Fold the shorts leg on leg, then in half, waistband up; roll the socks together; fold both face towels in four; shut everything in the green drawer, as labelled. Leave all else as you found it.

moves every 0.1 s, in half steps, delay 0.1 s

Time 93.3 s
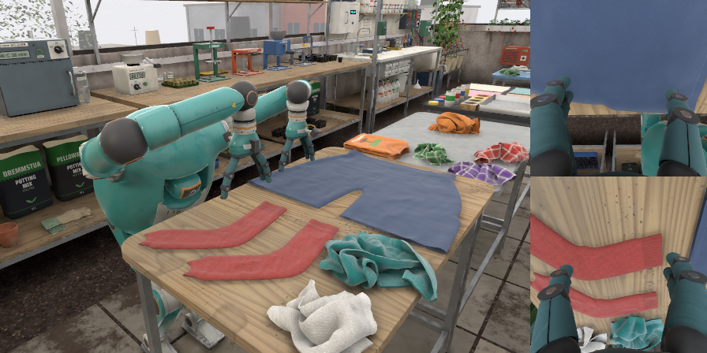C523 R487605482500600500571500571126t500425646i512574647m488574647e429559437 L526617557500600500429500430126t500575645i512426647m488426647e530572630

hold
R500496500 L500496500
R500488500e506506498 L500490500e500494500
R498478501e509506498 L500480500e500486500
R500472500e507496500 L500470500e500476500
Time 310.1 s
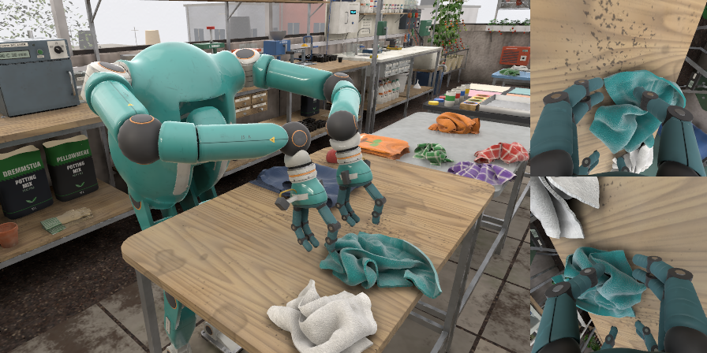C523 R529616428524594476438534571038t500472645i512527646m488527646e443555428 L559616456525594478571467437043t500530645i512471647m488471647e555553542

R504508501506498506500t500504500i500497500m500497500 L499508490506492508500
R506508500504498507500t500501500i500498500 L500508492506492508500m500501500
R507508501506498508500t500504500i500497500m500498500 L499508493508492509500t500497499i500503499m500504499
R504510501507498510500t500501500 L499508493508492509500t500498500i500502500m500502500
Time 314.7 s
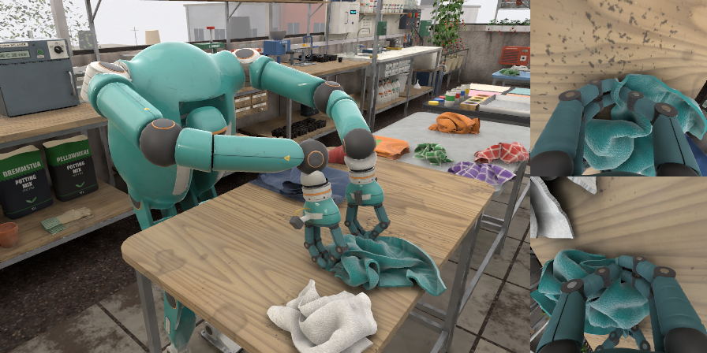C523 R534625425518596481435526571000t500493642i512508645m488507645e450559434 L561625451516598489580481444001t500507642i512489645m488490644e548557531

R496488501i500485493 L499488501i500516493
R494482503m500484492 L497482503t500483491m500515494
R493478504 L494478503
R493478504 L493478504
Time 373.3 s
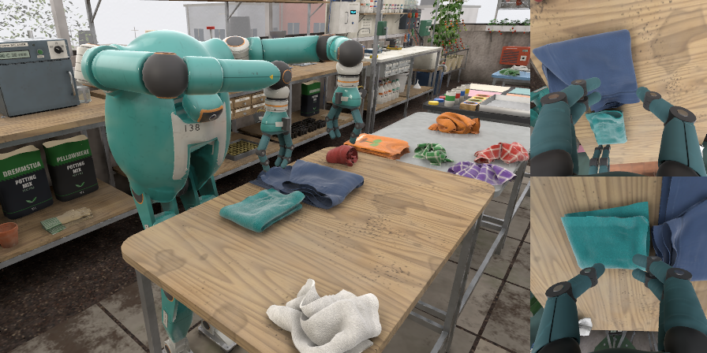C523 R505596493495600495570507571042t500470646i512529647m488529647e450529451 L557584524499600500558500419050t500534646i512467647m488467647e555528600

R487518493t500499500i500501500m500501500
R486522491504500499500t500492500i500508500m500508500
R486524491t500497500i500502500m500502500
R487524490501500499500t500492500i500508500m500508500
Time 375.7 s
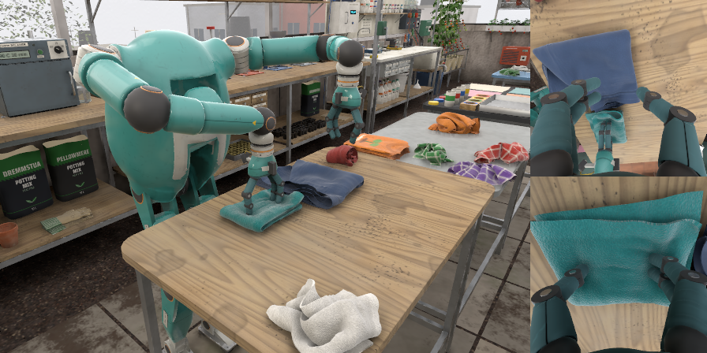C523 R497622488500600500570500571085t500448646i512550647m488550647e441544444 L557584524499600500558500419050t500534646i512467647m488467647e555528599

hold
R496500501i500501499
R490500507t500500499
R484502513i500501499
R479502515
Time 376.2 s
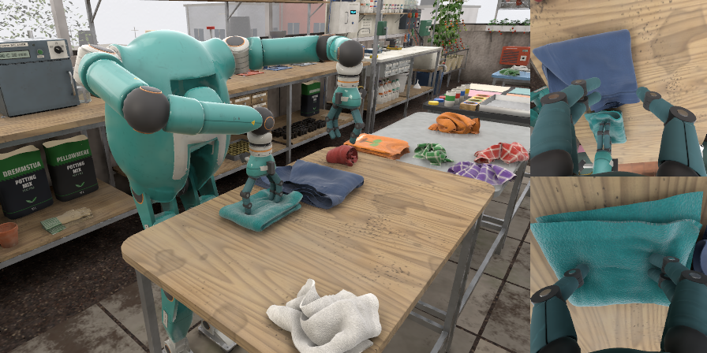C523 R495622490500600500570500571085t500448645i512550646m488550647e440545444 L557584524499600500558500419050t500534646i512467647m488467647e555528599

R477500517i500501500
R479500515
R484500513m500500499
R490500510
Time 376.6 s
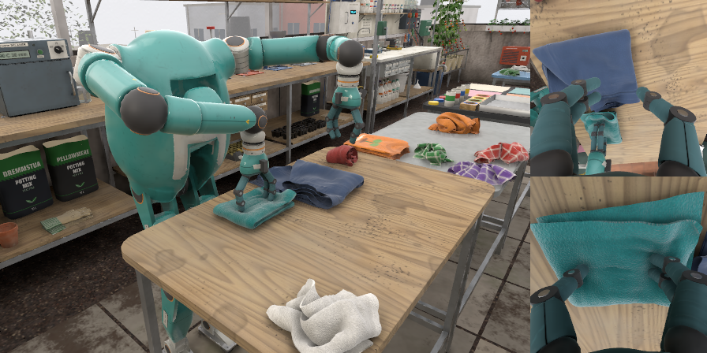C523 R491622493500600500570500571086t500448645i512551646m488551647e439545443 L557584524499600500558500419050t500534646i512467647m488467647e555528599

R494502506t500500501
Ri500500501
hold
Rm500500501
R500500500
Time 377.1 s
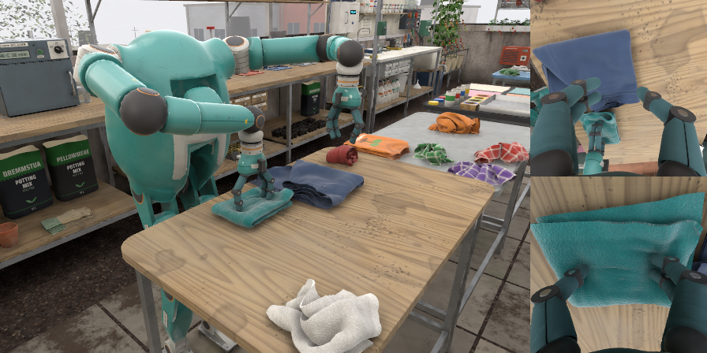C523 R490622494500600500570500571086t500448646i512551647m488551647e439545443 L557584524499600500558500419050t500534646i512467647m488467647e555528600

hold
Ri500499500
R499500501
R496500504
R490500507
R484502510
R481502513
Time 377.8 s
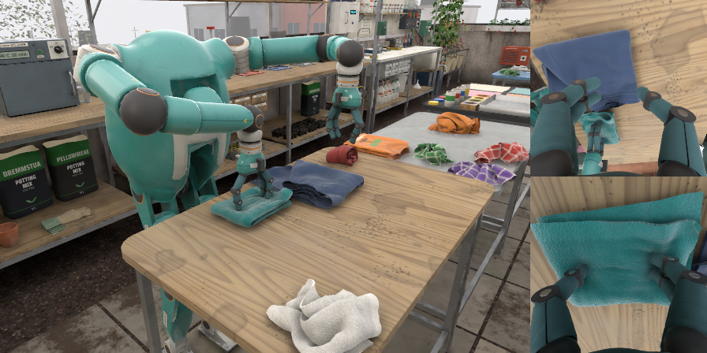C523 R489622495500600500570500571085t500448646i512551647m488551647e439545443 L557584524499600500558500419050t500534646i512467647m488467647e555528600

R476502515
R473502518
R471502519i500499499
R474500517t500501499
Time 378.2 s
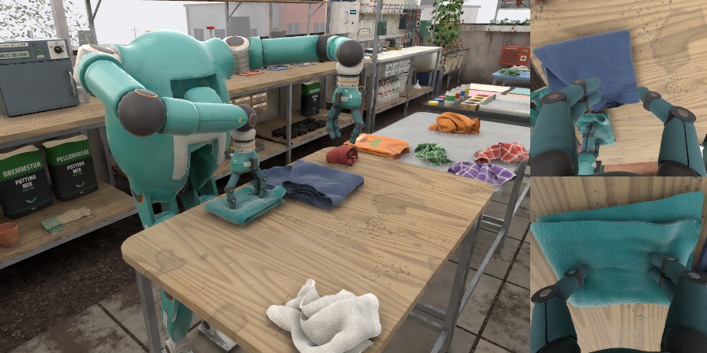C523 R484622499500600500570500571085t500448646i512551647m488551647e438546442 L557584524499600500558500419050t500534646i512467647m488467647e555528600

R477500514
R481502513
R487502510
R491500506500500500500t500499500
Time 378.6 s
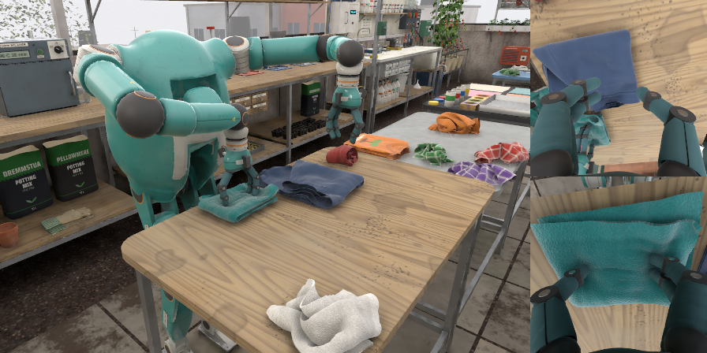C523 R479622502500600500570500571084t500449645i512550646m488551647e437547442 L557584524499600500558500419050t500534646i512467647m488467647e555528600

R496500504i500500501
hold
Rt500499501i500500501
hold
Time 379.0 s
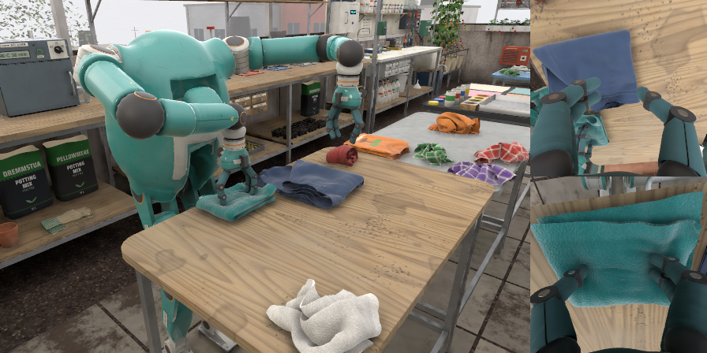C523 R478622502500600500570500571085t500448645i512550647m488551647e437547442 L557584524499600500558500419050t500534646i512467647m488467647e555528600

R501498499
R501488499
R500478497
R500474497
R500474497
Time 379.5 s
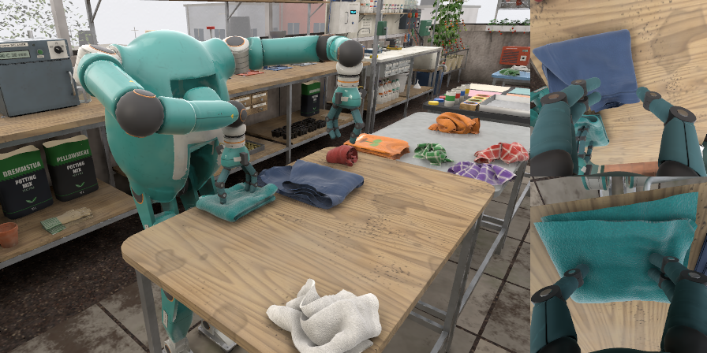C523 R478619502500600500570500571086t500448646i512550647m488551647e437544442 L557584524499600500558500419050t500534646i512467647m488467647e555528600

R501470496
R501466493
R502464490e496468493
R502462487499500499500t500502500m500499500
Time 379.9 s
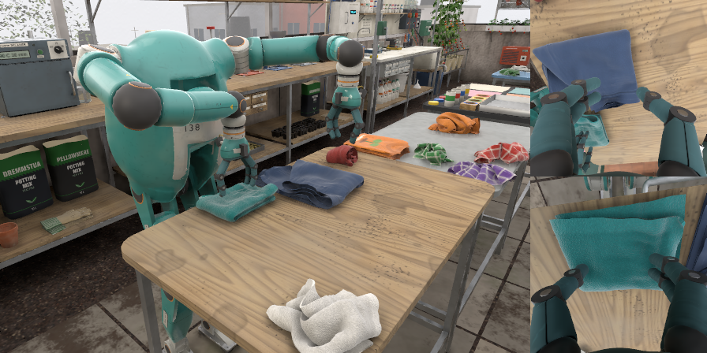C523 R478612501500600500570500571086t500448646i512550647m488551647e437539440 L557584524499600500558500419050t500534646i512467647m488467647e555528600

R503460480497500497500t500507500i500496500m500496500
R503460472496500496500t500501500i500501500m500500499
R503456460496500496500t500507500i500494500m500494500
R506454449494500494500t500498500i500499500m500498500
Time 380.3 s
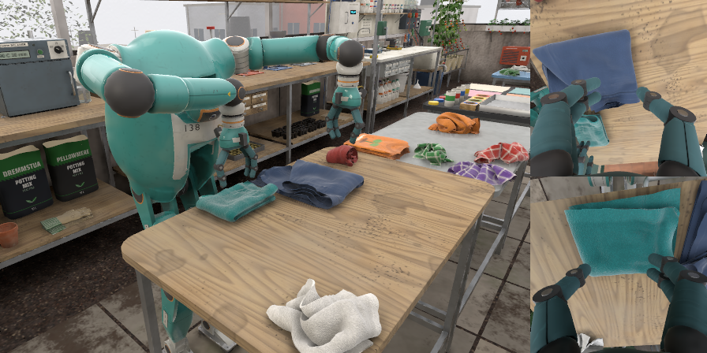C523 R479603495503600498570500571081t500451646i512549647m488549646e433532437 L557584524499600500558500419050t500534646i512467647m488467647e555528600

R509454438494500494500t500502500i500498500m500496501
R511458431493500496500t500509499i500492500m500491500
R512462424493500496500t500503500i500497500m500498500
R512466424494500494500t500505500i500495500m500495500
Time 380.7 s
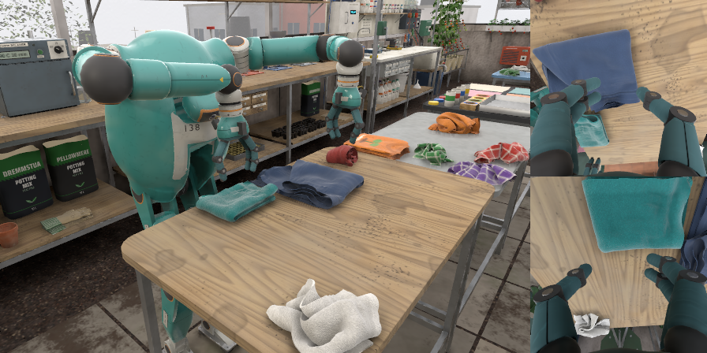C523 R481593481507600493570500571069t500457646i512544647m488542647e423525433 L557584524499600500558500419050t500534646i512467647m488467647e555528600

R514474425494500494500t500498500i500500499m500501500
R515480427494500494500t500501500i500499500m500499500
R518484429494500494500t500499500
R518488432494500494500t500502500i500499500m500499500
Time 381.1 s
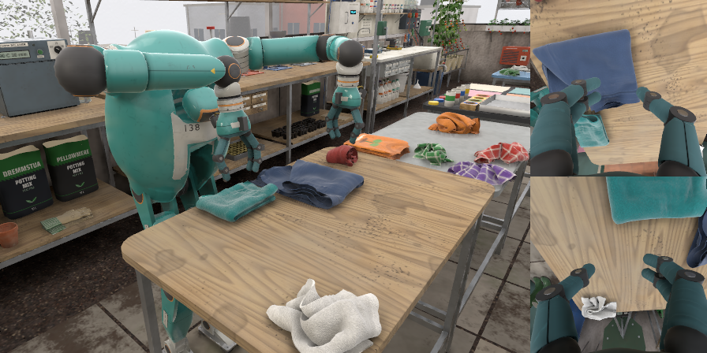C523 R485588464511599489570500571067t500457646i512542647m488541647e415523430 L557584524499600500558500419050t500534646i512467647m488467647e555528600

R516490437494500494500t500505500i500496500m500496500
R516490437496500496500t500501500i500499500m500499500e483490497
R516492442496500496500i500499500m500499500
R516494448496500496500t500499500i500499500
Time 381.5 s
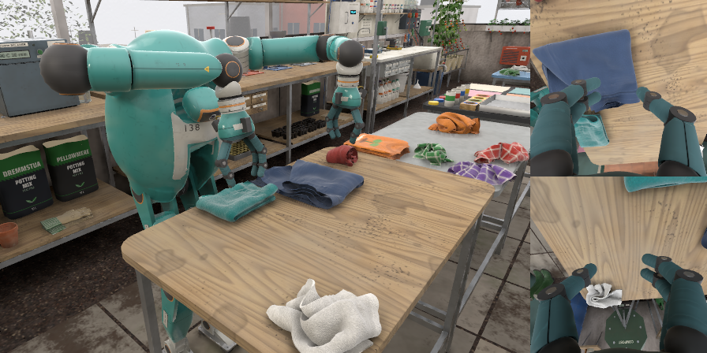C523 R488585450515598486570500572063t500460646i512540647m488539647e411521430 L557584524499600500558500419050t500534646i512467647m488467647e555527600

R515496452
R513496456497500497500t500502500m500499500
R512496461t500501500
R510498468496500499500t500502500i500499500
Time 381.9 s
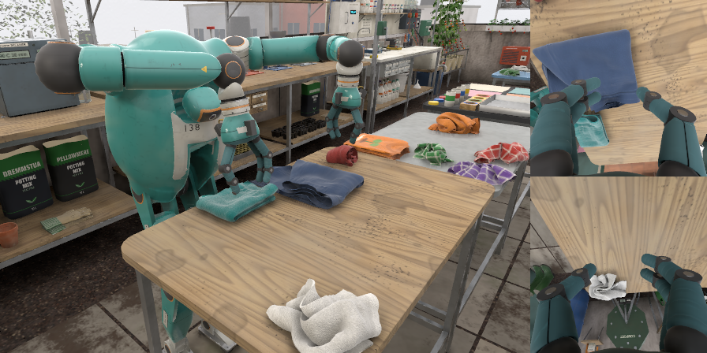C523 R491584440517597484570500572062t500460646i512539647m488539647e410522429 L557584524499600500558500419050t500534646i512467647m488467647e555528599

R509498472496500499500t500501500
R509500475497500497500
R509500477
R506500483
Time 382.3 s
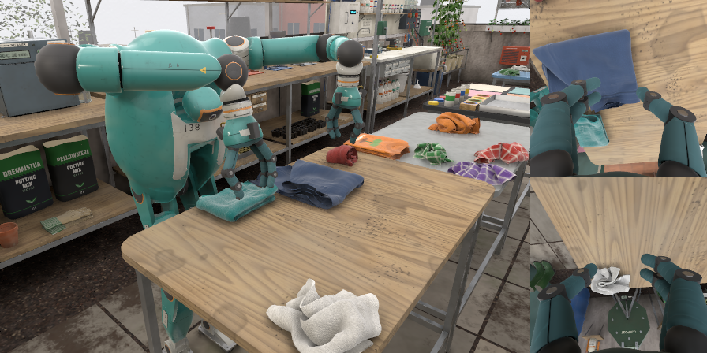C523 R493584434518597482570500572061t500461646i512539647m488539647e410522429 L557584524499600500558500419050t500534646i512467647m488467647e555528600

R503500492
hold
hold
hold
B501496500
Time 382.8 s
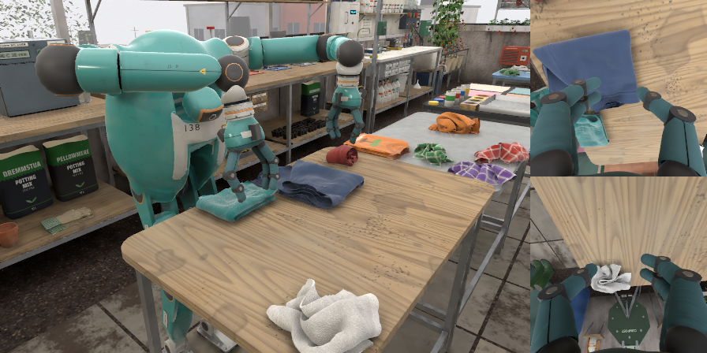C523 R494584432518597482570500572061t500461646i512539647m488539647e411522429 L557584524499600500558500419050t500534646i512467647m488467647e555528600

B502488500
B503481500
B504478500
B504480500
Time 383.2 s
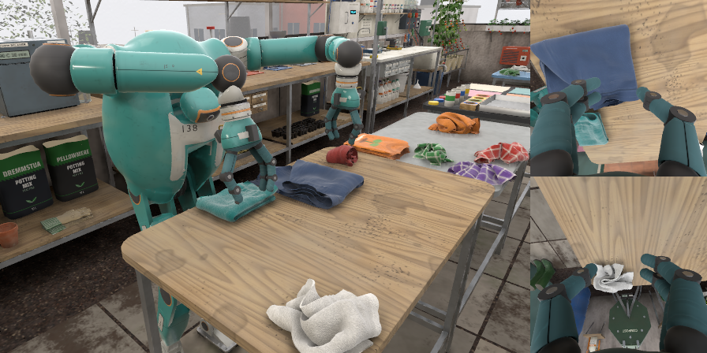C523 R491584427518597482570500572061t500461646i512539647m488539647e407522423 L554584520499600500558500419050t500534646i512467647m488467647e551528594

B503487500
hold
B500500500
B500500500
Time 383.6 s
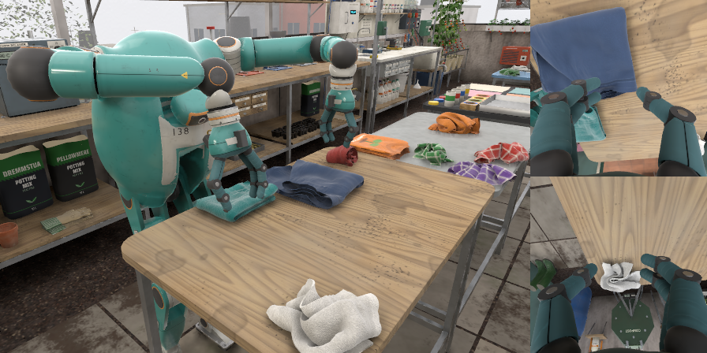C523 R488584423518597482570500572061t500461646i512539647m488539647e405522420 L551584515500600500558500419050t500534646i512467647m488467647e550528591

B500498500
B500496500
B501495500
B501495500
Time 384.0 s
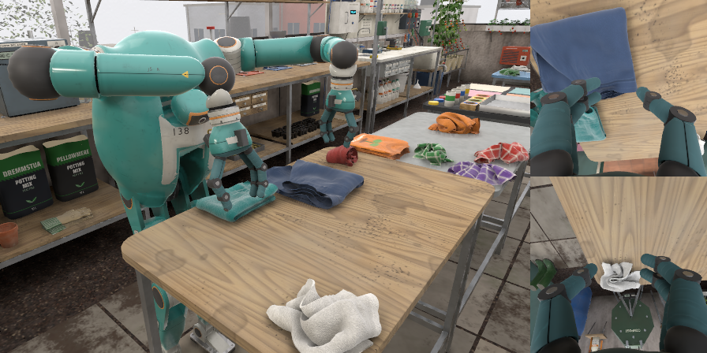C523 R487584422518597482570500571061t500461646i512539647m488539647e404522419 L550584514499600500558500419050t500534646i512467647m488467647e549528590

B501494500
B502493500
B502492500
B501492500
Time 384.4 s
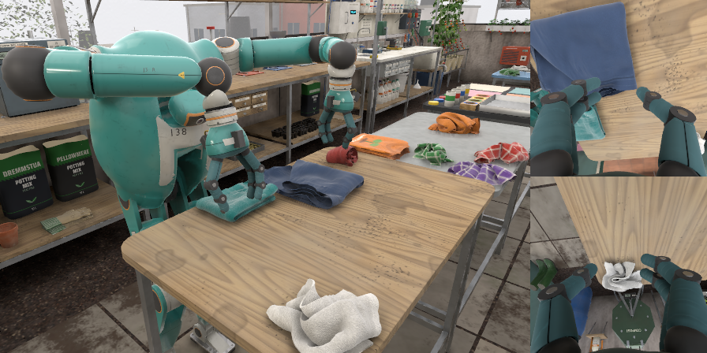C523 R486584420518597482570500571061t500461646i512539647m488539647e402522417 L549584512499600500558500419050t500534646i512467647m488467647e547528587

B501492500
B502491500
B502490500
B502490500
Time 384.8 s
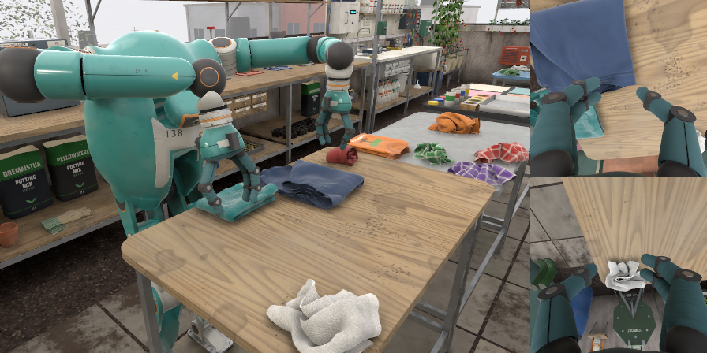C523 R484584417518597482570500572061t500461646i512539647m488539647e400522413 L547584509499600500558500419050t500534646i512467647m488467647e545528584

B502490500
B502490500
B502490500
B502489500
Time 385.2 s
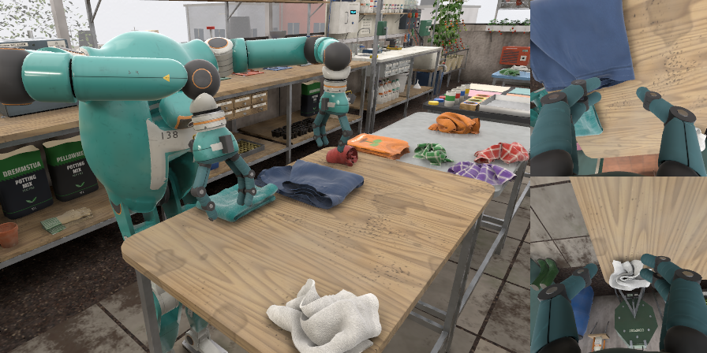C523 R481584413518597482570500572061t500461646i512539647m488539647e398522410 L544584505499600500558500419050t500534646i512467647m488467647e542528580

B502489500
B502490500
B502490500
B502490500
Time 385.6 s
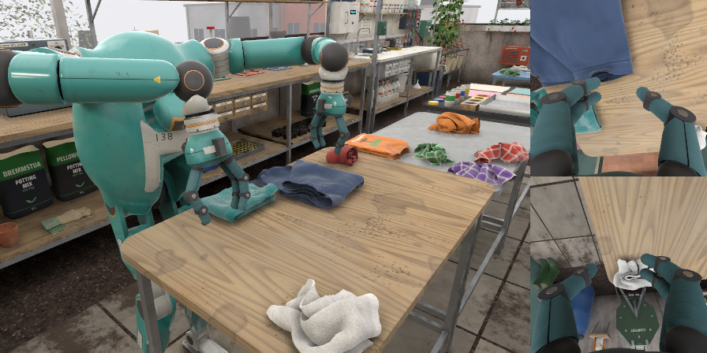C523 R479584409518597482570500571061t500461646i512539647m488539647e395522406 L542584501499600500558500419050t500534646i512467647m488467647e540528576

B502491500
B502491500
B501491500
B501492500
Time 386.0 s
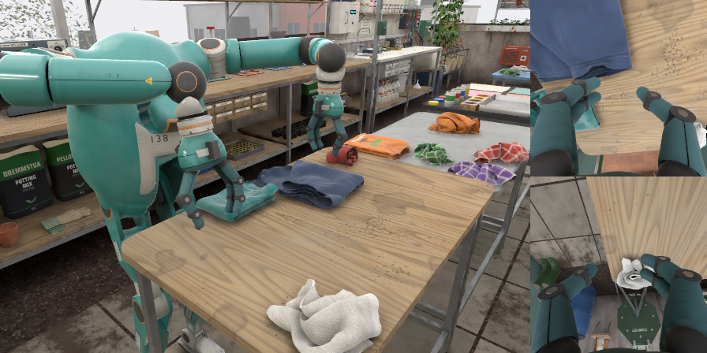C523 R476584405518597482570500571061t500461646i512539647m488539647e393522402 L540584498499600500558500419050t500534646i512467647m488467647e537528573

B501493500
B502494500
B502494500
B501495500
